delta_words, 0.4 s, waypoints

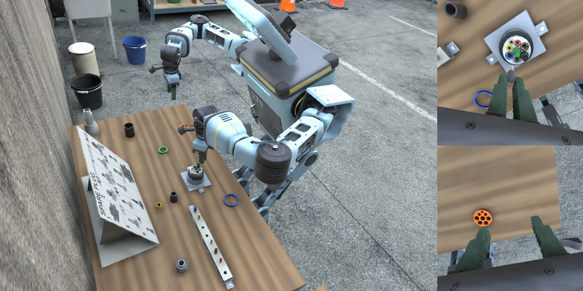R -165 788 1221, 0 100 0, -41 0 91, 58. L 6 810 806, 0 100 -1, 32 1 95, 9. Base. Camera 954, 6 67 74, 100 -8 0

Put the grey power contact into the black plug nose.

R right 0 L left 3 down 3 away 11 tipaway 0 close 2 B500500500
